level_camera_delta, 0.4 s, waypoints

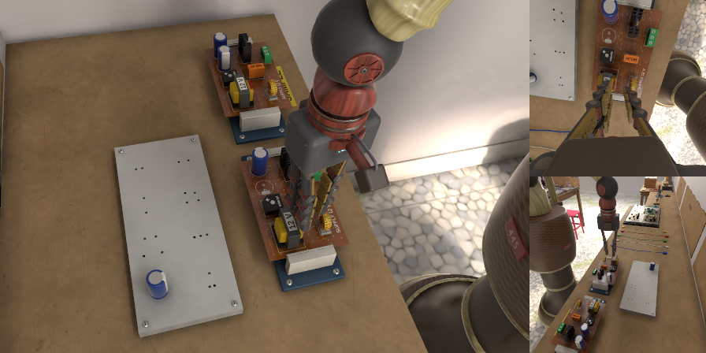R 98 563 371, -1 100 1, 89 1 46, 21. Camera 676, 5 80 60, 100 -7 0

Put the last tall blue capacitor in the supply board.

R404500459501426500517
